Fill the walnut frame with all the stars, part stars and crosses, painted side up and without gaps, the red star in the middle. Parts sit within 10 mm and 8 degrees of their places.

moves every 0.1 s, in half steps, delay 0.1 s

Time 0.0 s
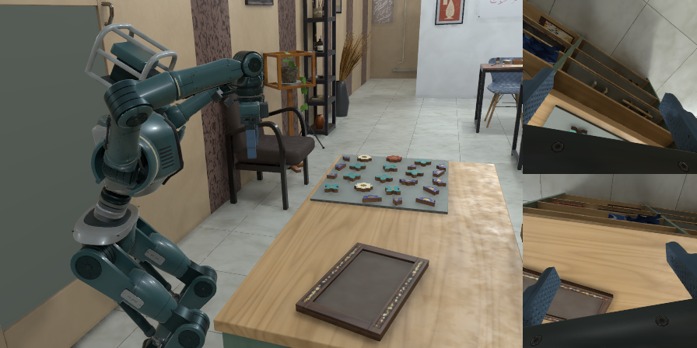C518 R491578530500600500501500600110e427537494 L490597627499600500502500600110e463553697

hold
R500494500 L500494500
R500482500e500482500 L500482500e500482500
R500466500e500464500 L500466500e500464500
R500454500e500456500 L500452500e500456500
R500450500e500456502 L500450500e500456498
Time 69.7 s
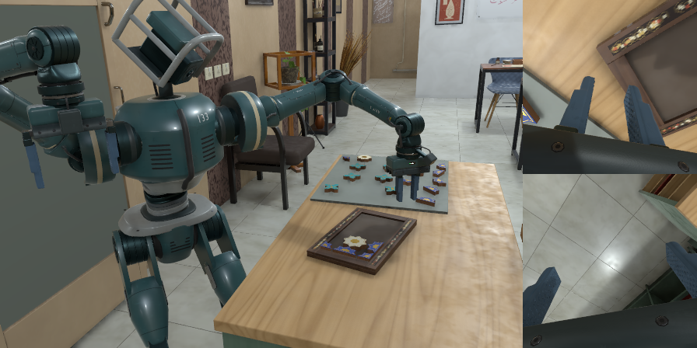C518 R419559433500600501587500550110e355518470 L600627555499600499402499479032e554549610

L557504581502464499500
L554506576500466500500
L549510569500466500500
L540512558502466499500
L532516548502466499500
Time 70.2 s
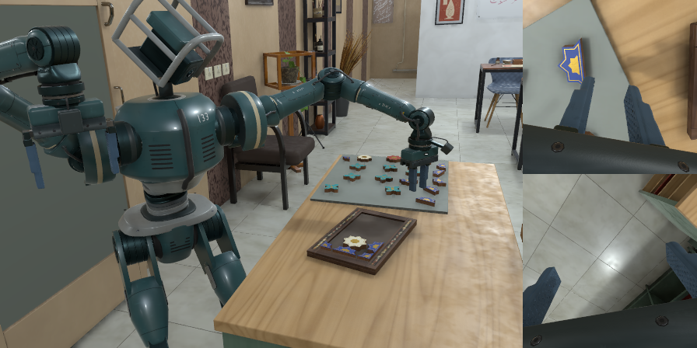C518 R419559433500600501587500550110e355518470 L615628576499600499415499447032e553549612

L522518532499474498500
L513518519499482498500
L505510509
hold
hold
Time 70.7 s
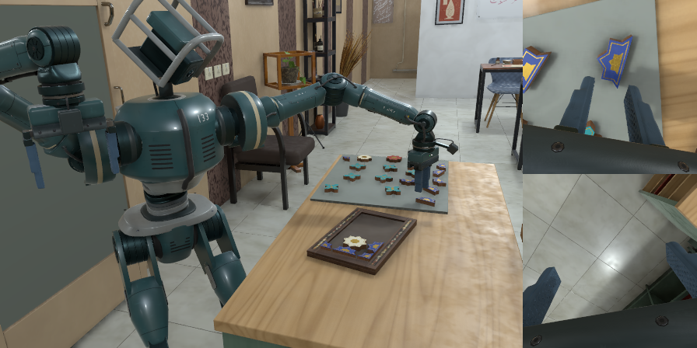C518 R419559433500600501587500550110e355518470 L620633584500600500428500430032e555553612

hold
hold
L500512500
L498524501500498500500
L498532501
L498532501
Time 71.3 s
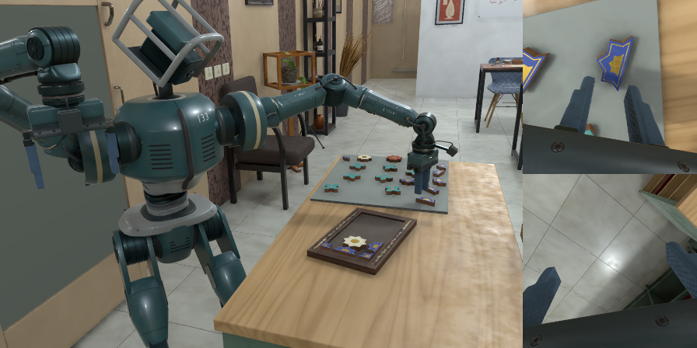C518 R419559433500600501587500550110e355518470 L620635584500600500428500430032e555554612

L500524500
L500514500
L500506500
hold
hold
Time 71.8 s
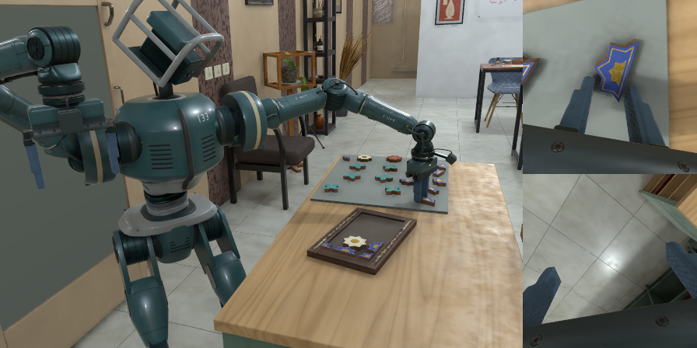C518 R419559433500600501587500550110e355518470 L620640584500600500429500430032e555557612

L500500500500500500467
hold
hold
hold
L500498500
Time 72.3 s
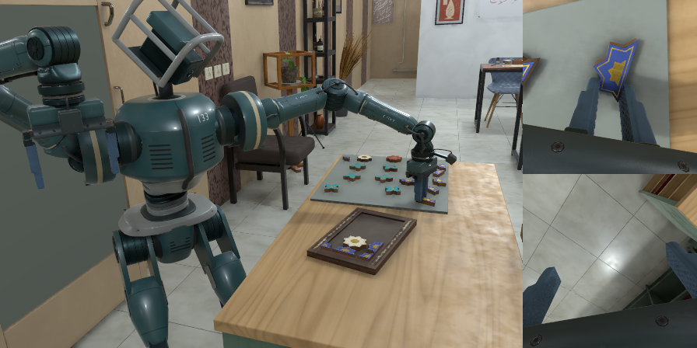C518 R419559433500600501587500550110e355518470 L620641584500600500429500430021e555557612

L500486500
L497472497500502500500
L484468487500512500500
L467470474501522502500
L449474459501528502500
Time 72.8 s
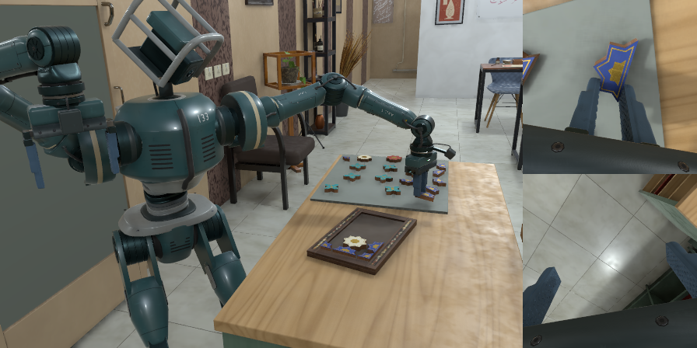C518 R419559433500600501587500550110e355518470 L618635582500600500424500435021e554553612

L435478449500532500500
L429482447500534500500
L426486444500536500500
L426490442501536502500
L426492442501536502500
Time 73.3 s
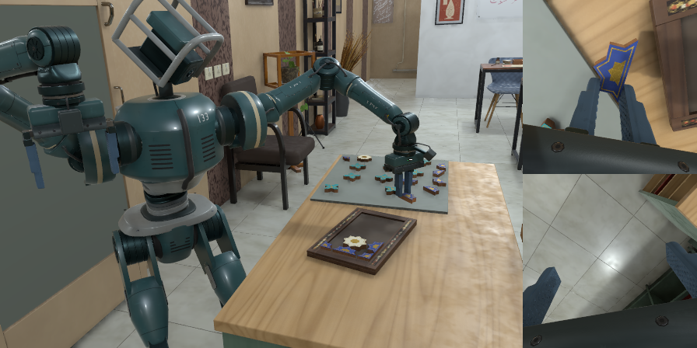C518 R419559433500600501587500550110e355518470 L599630568501600500408501462021e550540613

L428494443498534501500
L427494441498534501500
L427496441501536502500
L426498442501536502500
L426500442500536500500
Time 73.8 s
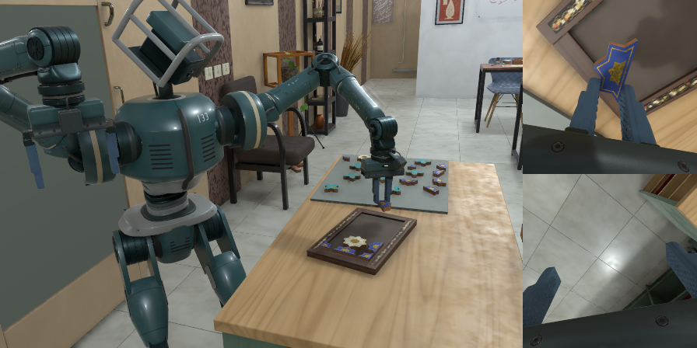C518 R419559433500600501587500550110e355518470 L579628552500600500400500495021e549537612

L426500444500536500500
L428504443498534501500
L428506443498534501500e525532474
L432508448501534502500e526526465
L440510452501536502500e521508454
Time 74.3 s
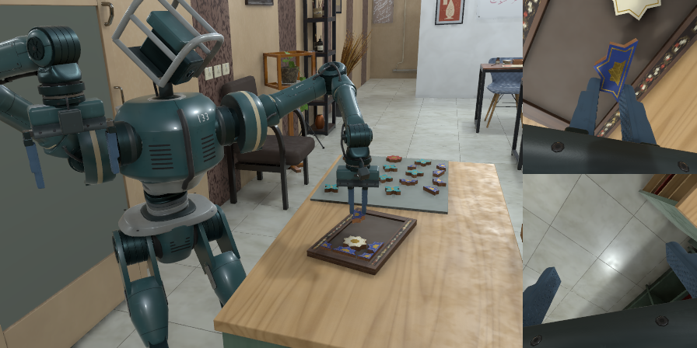C518 R419559433500600500587500550110e355518470 L559629537500600500404500528021e554543607

L451512458498536501500
L460514466498534501500
L472516476498526501500
L483518487500518500500
L492510495
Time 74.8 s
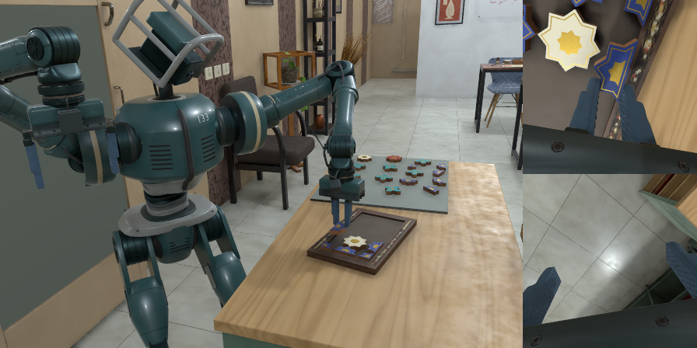C518 R419559433500600501587500550110e355518470 L548633528500600500416500554021e558542594

hold
L500500500498500501500
hold
hold
L499504498
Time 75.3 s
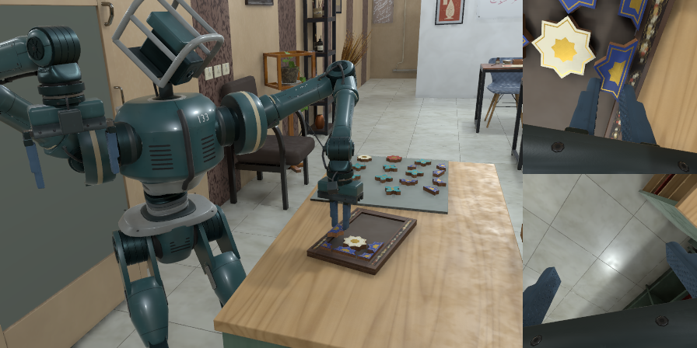C518 R419559433500600501587500550110e355518470 L547634528500600500417500556021e558542592

L497510499500498500500
L498514501
L498516501
L500516500
L500514500
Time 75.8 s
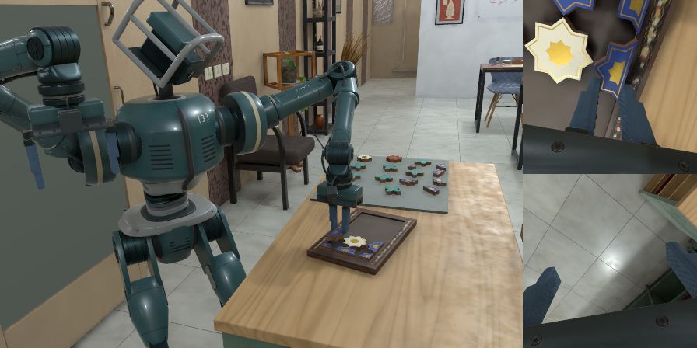C518 R419559433500600501587500550110e355518470 L547637528500600500417500556021e559542591

L498510501
L498508501
L498506501
L500504500500500500510
L500502500500500500505
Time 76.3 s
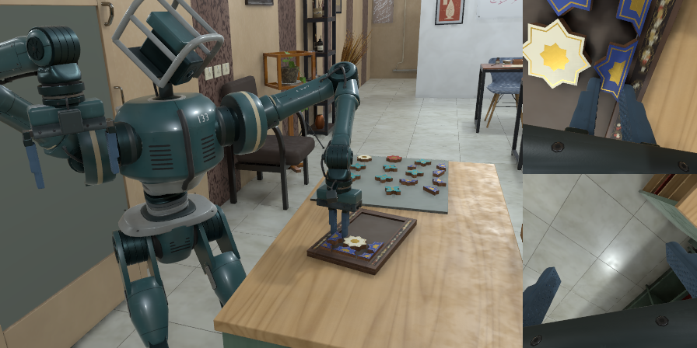C518 R419559433500600501587500550110e355518470 L546639528500600500417500556021e559543589

hold
hold
L501498502
L501488502
L501478504
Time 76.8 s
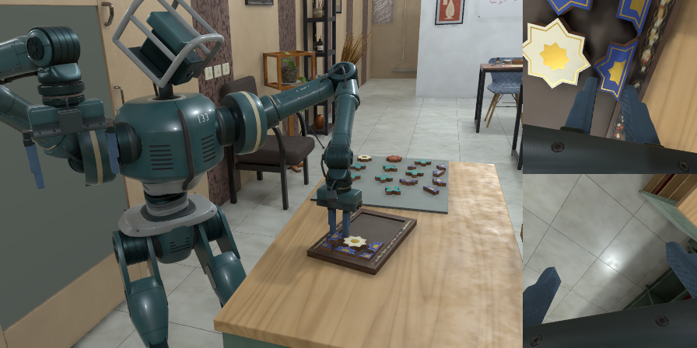C518 R419559433500600501587500550110e355518470 L547639528500600500417500556026e559543589

L506470523500494500500
L515466546502488499540
L516476554500484500540e479514571
L512486555500482500540e470472552
L512488555502480499540e463440533
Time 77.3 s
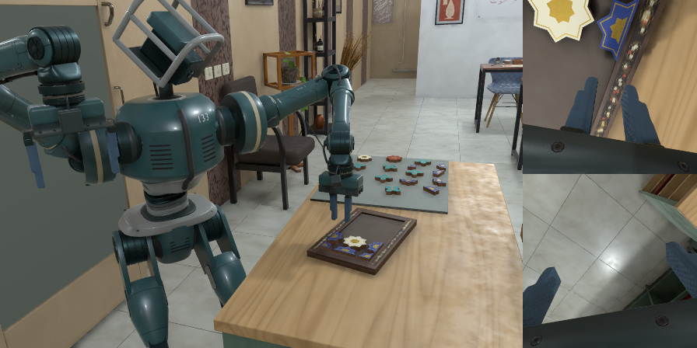C518 R419559433500600501587500550110e355518470 L549632537500600499412500548026e556545604

L515486569502474499540e450426531
L518486585500468500540e435422539
L519488598500464500540e425428540
L514490603503462501533e425438538
L512492602503462501500
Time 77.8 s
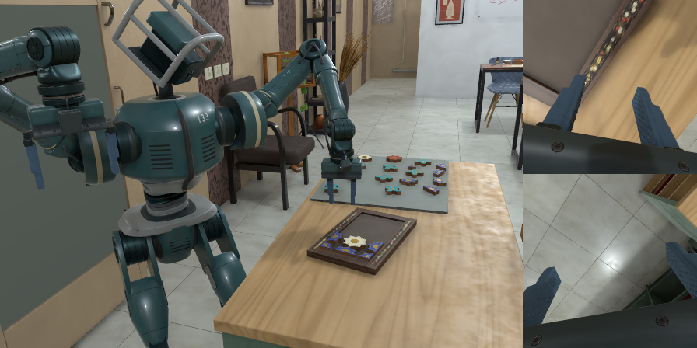C518 R419559433500600501587500550110e355518470 L553628559500600499402500521055e541526614

L513494604500462500500
L508496604500462500500
L506496602502464499500
L504498603503462501500
L501502602501462502500
